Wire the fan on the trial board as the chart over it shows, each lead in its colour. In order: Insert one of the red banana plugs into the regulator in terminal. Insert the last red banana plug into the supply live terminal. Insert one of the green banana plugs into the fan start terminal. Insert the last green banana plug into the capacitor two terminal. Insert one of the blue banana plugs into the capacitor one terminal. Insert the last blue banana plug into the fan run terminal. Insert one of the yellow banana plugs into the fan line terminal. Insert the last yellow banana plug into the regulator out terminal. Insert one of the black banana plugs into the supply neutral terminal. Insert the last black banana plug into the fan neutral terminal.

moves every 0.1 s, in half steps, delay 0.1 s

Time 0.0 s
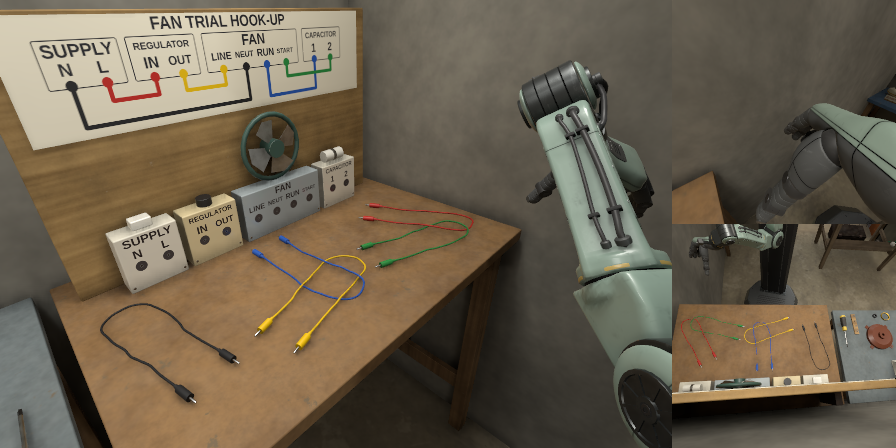C529 R602569392509587549599500483115t519487648i527625649m505626650r484626645e566565291

hold
B504500500
B516500500
B530500500
B541500500
B546500500
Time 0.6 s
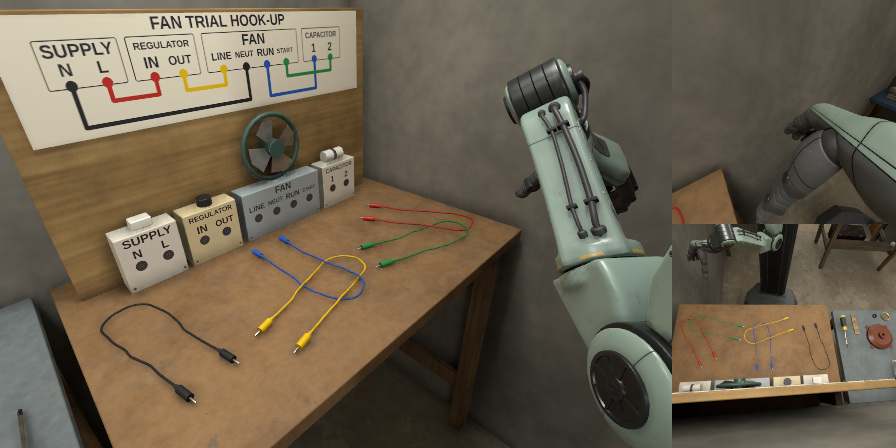C529 R598569399508586550599500483115t519487648i527625649m505626650r484626645e563565296

B545500500
B538500500
B526500500
B512500500
hold
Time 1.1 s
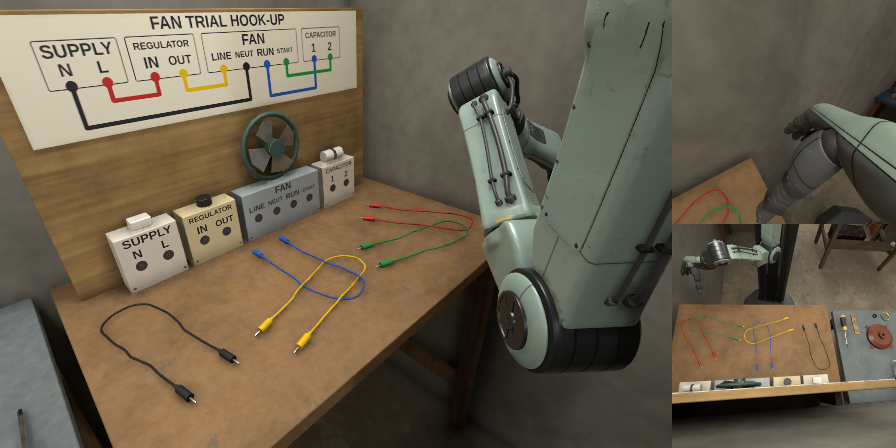C529 R586569417509587549599500483115t519487648i527625649m505626650r484626645e551565315

hold
hold
hold
hold
hold
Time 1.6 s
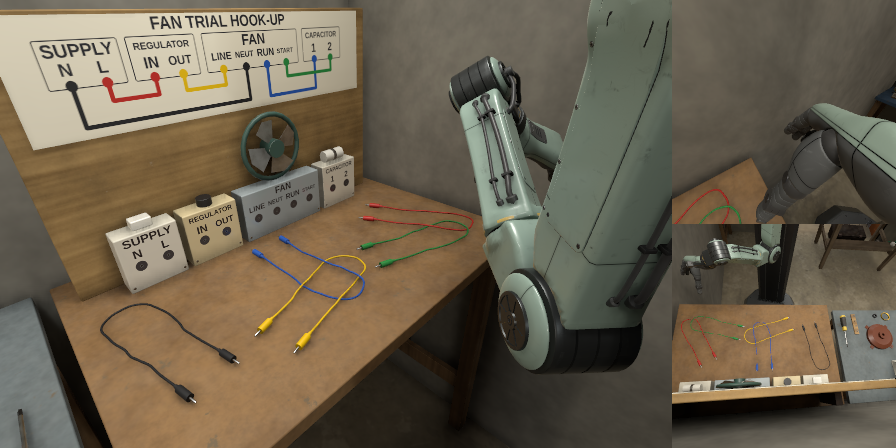C529 R587569417509587549599500483115t519487648i527625649m505626650r484626645e551565315

hold
hold
Ri499500500m500494500r500499500
Ri496500500m500466495r500479501
Ri494500500m501437471r500444487
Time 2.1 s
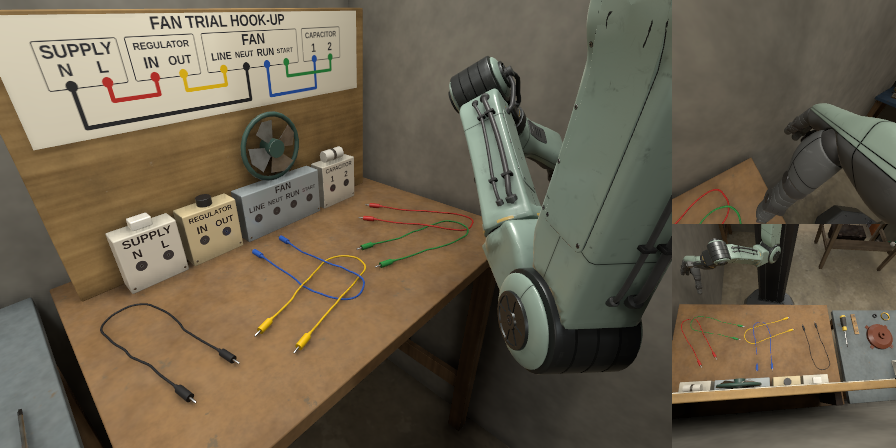C529 R587569417509587549599500483115t519487648i527625649m505622650r484625646e551565315

Ri494500499m502439450r502427452
Rm503464448r503449440
Rm502488468r503479453
hold
Rm500499496r500499492
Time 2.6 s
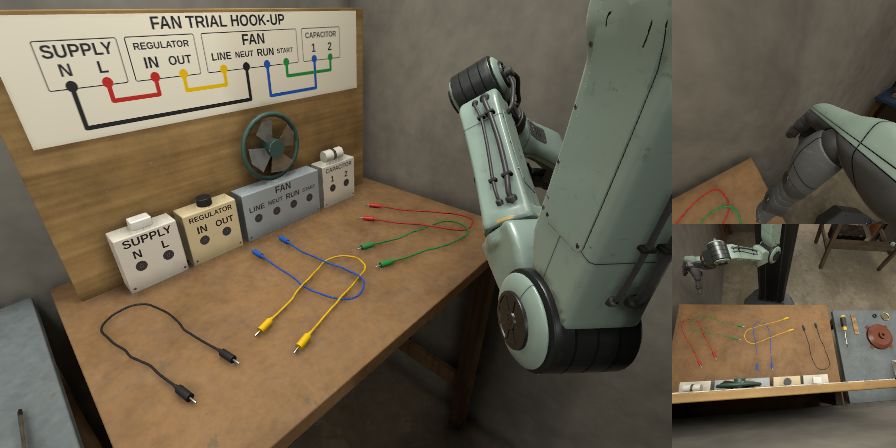C529 R587569417509587549599500483080t519487647i520620650m508553592r487549586e551565315

R499500502t500501500i499500500r500500495
R490506508500494500500t500504501i499497500
R480512515500484500500t500508501i500494500
R467520524497476501500t500510501i500491500
R458524530497470501500t500511500i500490499
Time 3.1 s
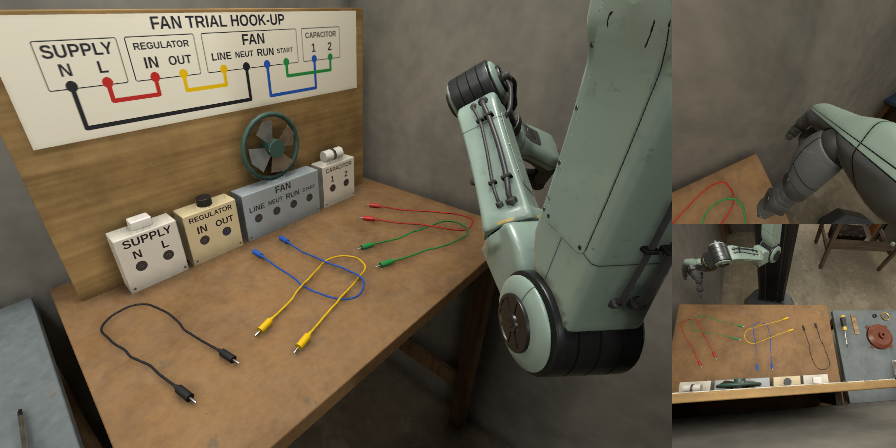C529 R583571419505587549600500491071t520493649i520615650m508552589r487548580e551565315

R455526535497466501500t500510500i500490500
R451528537497466501500t500511500i500490496
R451528537500464500500t500510499i500490490
R451528537500464500500t500510493i501490485
R451528537497464501500t501511486i502491485
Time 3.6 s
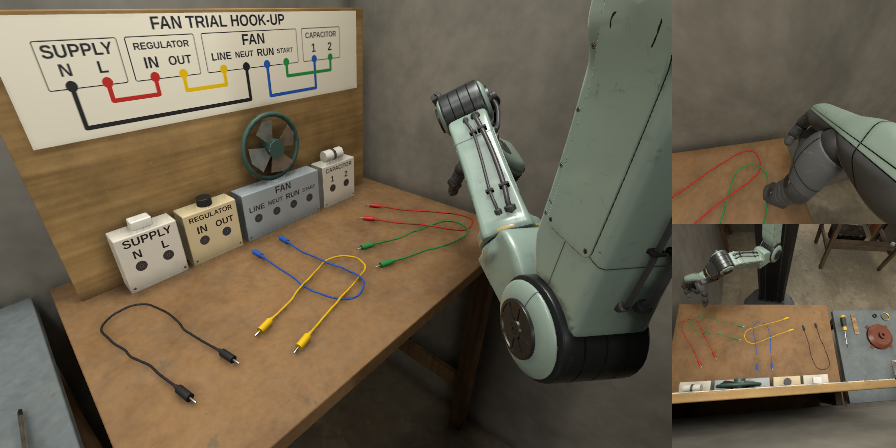C529 R570579429490588546597500523045t520510648i520596643m508552589r487548580e551565313

R450528539497464501500t501510483i502491490
R450528539498464499500t502508486i502490495
R450528539500464500500t501508493i501490499
R452526540500462500500t501509497i501495500
R452526540498462499500t500509499i500496500
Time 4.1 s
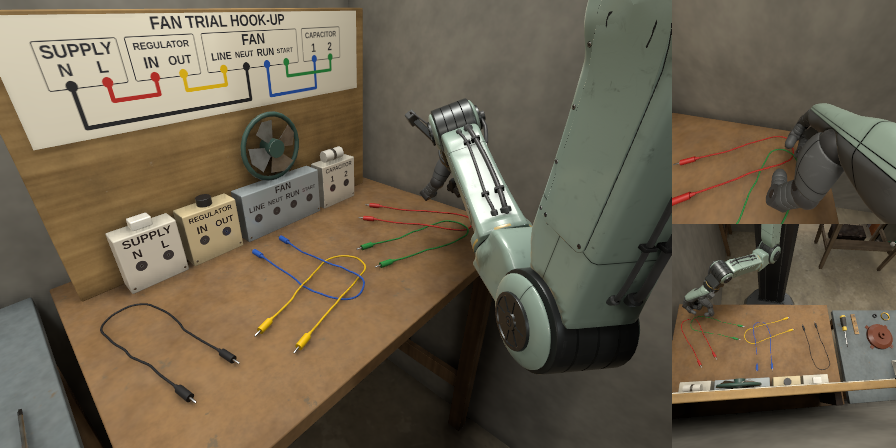C529 R555587439476590537584500554022t522525629i523581630m508552589r487548580e551565316

R452528540498464499500i500498500
R450528539500464500500t500501500
R450528539500464500500t500501500
R452528540498464499500t500499500
R452528540498464499500t501502499i501496499m500500499r500500499
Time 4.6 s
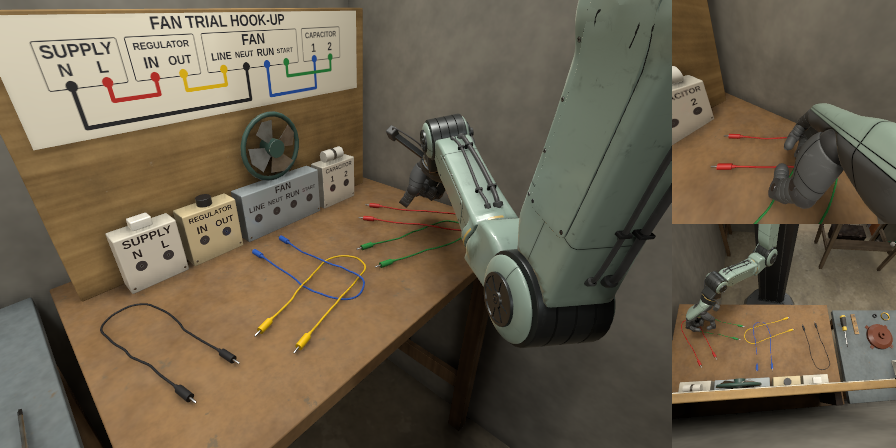C529 R541595449466591525560500580014t522532629i523579631m508552589r487548580e550564323

R452530540498466499500t500501500i500499500m500500501r499500500
R458530534500470500500t500502500i500498500m500500501
R468528526500476500500i500502500m500500501r500500501
R483524515500486500500
R494518506i500501500
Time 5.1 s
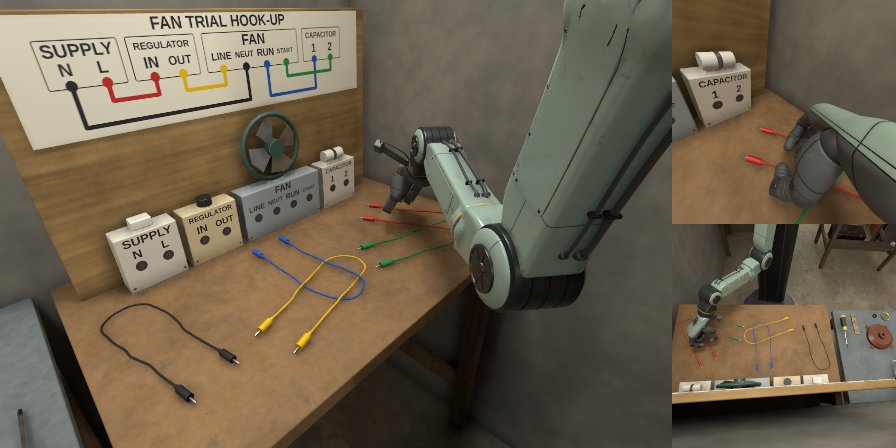C529 R529603458462591514536501593012t522534628i524578630m508552590r486548580e550562334

R500510500
hold
hold
hold
R483514508
R464528514
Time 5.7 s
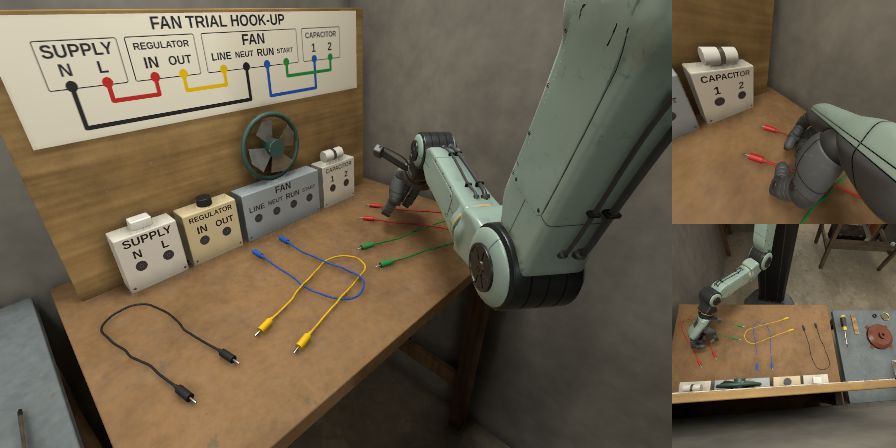C529 R529605458462591514535501594012t522534628i523579631m508552590r487548580e550562335

R456532519
R459528518
R472526513
R489526505
R498520499
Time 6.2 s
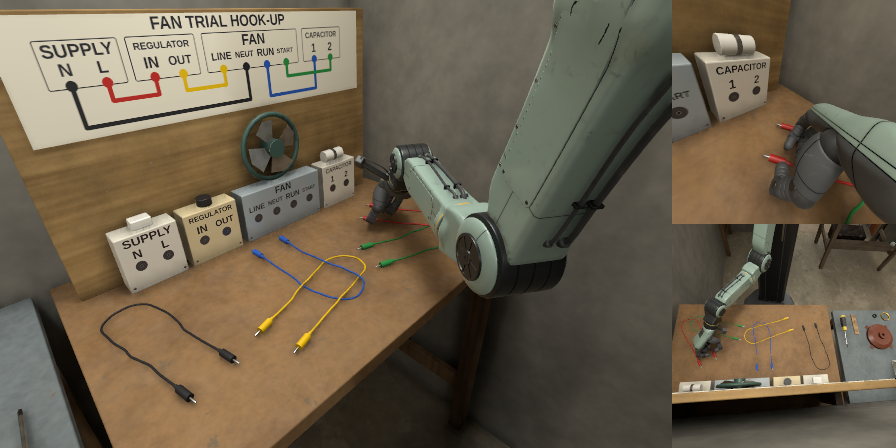C529 R519613463462591514535501594012t522534628i523579631m508552590r487548580e547561340

R498514499
hold
hold
Rt500501500i500499500
R501504498t500504500i500495500
Rt500504501
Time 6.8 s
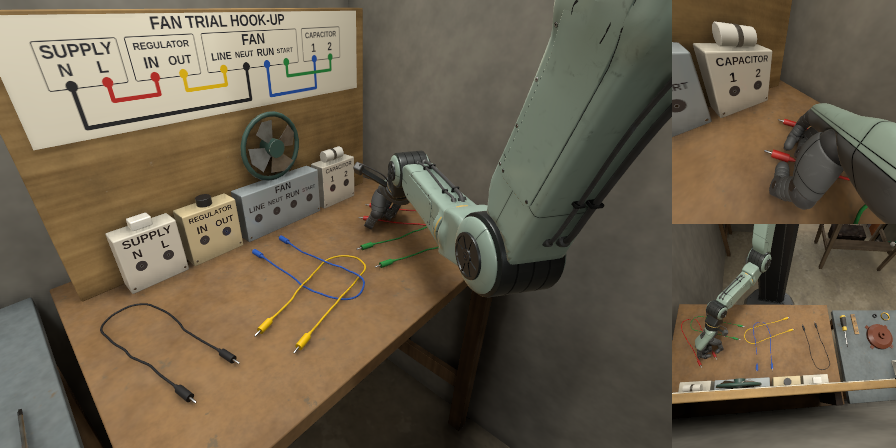C529 R519616463462591514535500594011t522535628i524578630m508552590r487548580e547561340

Rt500504501
Ri501495500
hold
Rt499502500i500495500
Rt499502500i500495500
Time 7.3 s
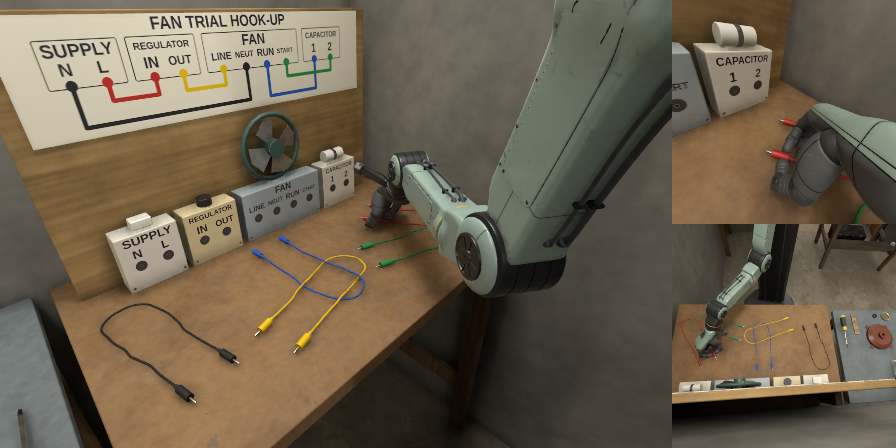C529 R519615462462591514535500594003t523539629i525571630m508552590r487548580e547561340

Rt499503500i500495500
Rt499499500i500499500
Rt500502499i501497498m500500498r500500498
Rt500506497i501494496m500499496r500500496
Rt501509496i502492495
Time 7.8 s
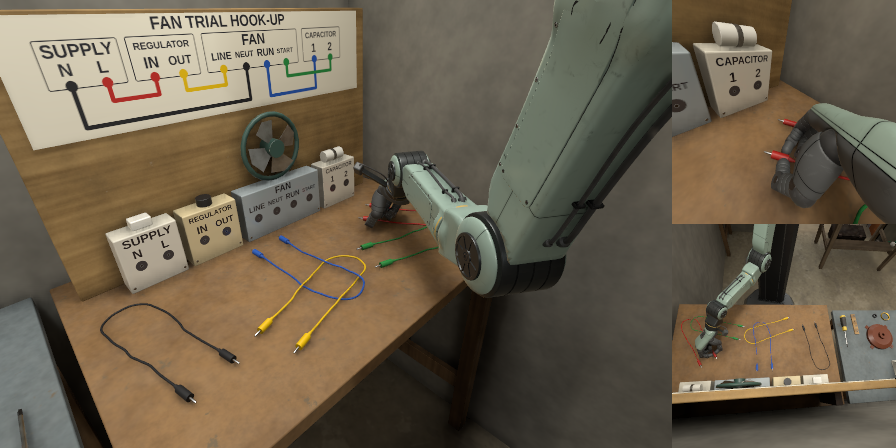C529 R519616463462591514535500594001t523540628i525568630m508552589r487548579e547561340

Ri501493496m500500496r500500496
Rt501509497i502492497m500500496r500500497
Ri501492497m500500496r500500497
Rm500500496r500501497
Ri501492496m500500496r500501497
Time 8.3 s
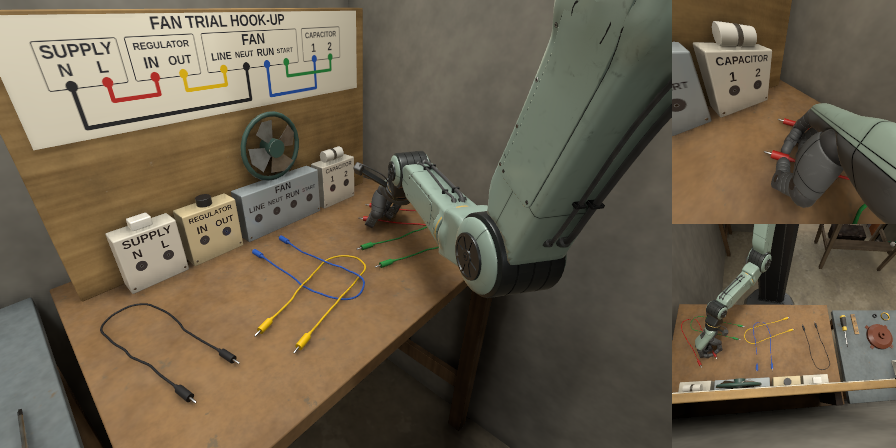C529 R519616462462591514535500594000t523541628i525567630m508552582r487548573e547561340

R500496500
R498488499m500500497r500501497
R492472497500502500500t500507497i501493497m500501497r500501497
R482460488500504500500t500504498i500496498
R455462470502508501500t500503499i500497499m500502498r500501498
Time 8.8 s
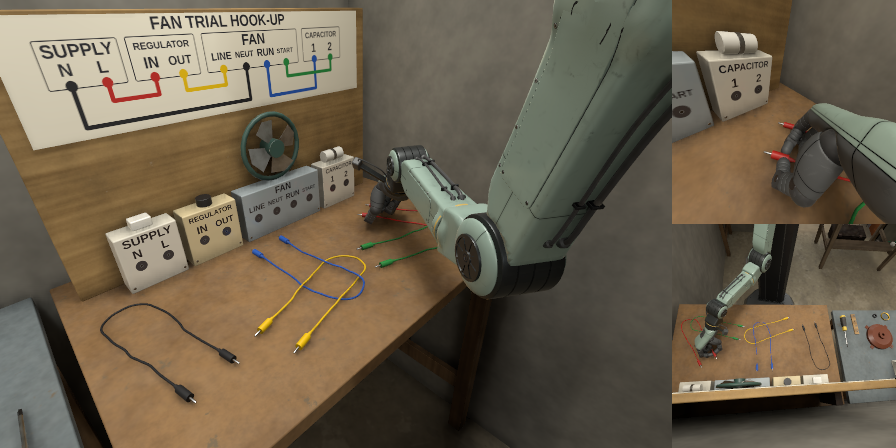C529 R518611462462591514536500593000t523541628i525567630m508552577r487550569e547561339

R430470453502514501500t501504498i501496498r500502499
R418480447500516500500t501505498
R416486446500516500500t501506497i501494496
R417490444499516502500t501507497i501493496
R415492443501516503500t501508497
